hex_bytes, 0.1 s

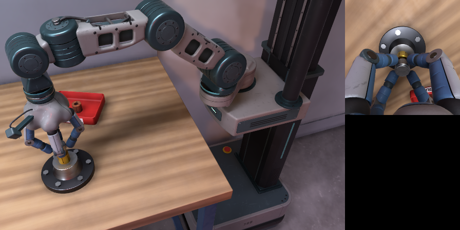R -283 594 525, 0 100 0, -38 0 93, 31, tips 0 -24 157, 25 0 157, 0 25 157, -24 0 157. Base. Camera 704, 0 68 73, 100 0 0

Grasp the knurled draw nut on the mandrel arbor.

80080080080D7F9525CB88007EE800800800800800800800800800800800800800
